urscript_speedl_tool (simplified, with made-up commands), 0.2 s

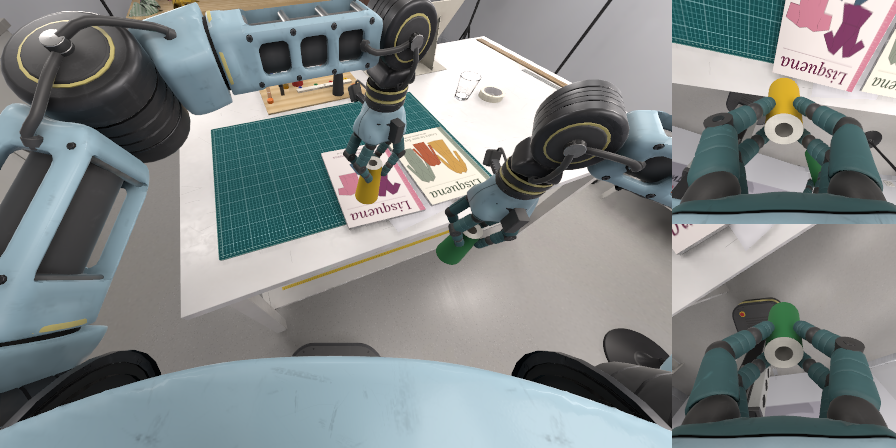R 246 362 210, 0 100 0, 100 0 -9, 19, tips 19 -17 130, 19 17 130, -19 17 130, -19 -18 130. L 72 320 339, -1 100 0, 87 0 49, 17, tips 19 17 130, 19 -16 130, -19 -19 130, -19 17 131. Base. Head 0 57. Camera 558, 0 84 54, 100 0 0

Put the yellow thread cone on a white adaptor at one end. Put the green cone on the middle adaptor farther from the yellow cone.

right: speedl(in_tool([0.000, 0.000, 0.000, 0.00, 0.00, 0.00]), a=5)
right: rq_move(246)
right: set_thumb([0.000, 0.000, 0.000])
right: set_index([0.000, 0.000, 0.000])
right: set_middle([0.000, 0.000, 0.000])
right: set_ring([0.000, 0.000, 0.000])
left: speedl(in_tool([0.000, 0.000, 0.000, 0.00, 0.00, 0.00]), a=5)
left: rq_move(250)
left: set_thumb([0.000, 0.000, 0.000])
left: set_index([0.000, 0.000, 0.000])
left: set_middle([0.000, 0.000, 0.000])
left: set_ring([0.000, 0.000, 0.000])
set_base([0.067, -0.252, 0.08])
set_head([0.00, 0.00])
